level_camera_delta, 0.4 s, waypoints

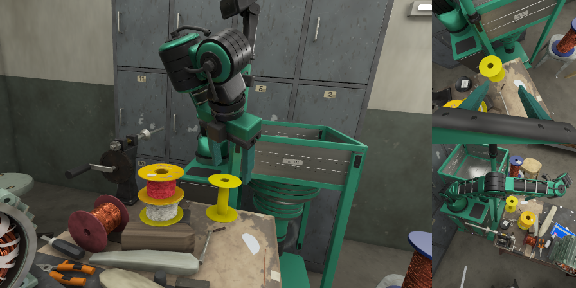R 53 187 504, 16 87 46, 75 19 -63, 82. Camera 392, 2 25 97, 100 -8 0

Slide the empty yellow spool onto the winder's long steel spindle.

R501556537516455482500
